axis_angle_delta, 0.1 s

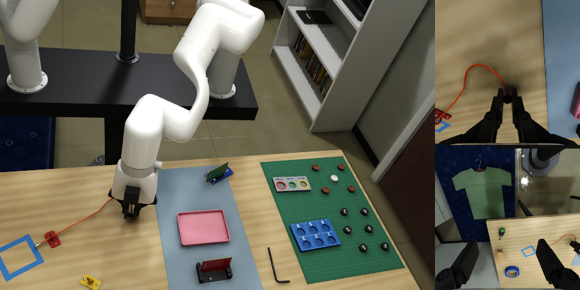R 413 -406 1080, 0 0 -100, 0 100 0, 89. L 646 -11 839, 9 -6 -99, 22 98 -3, 14. Camera 1243 -62 1733, -65 25 -72, 16 97 18

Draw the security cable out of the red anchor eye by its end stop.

right position: 0.0 0.0 0.0; rotation: -0.89 -0.41 0.21 0.1
left position: -2.1 3.5 -0.1; rotation: 0.27 0.96 0.03 0.4; gripper: 0.0
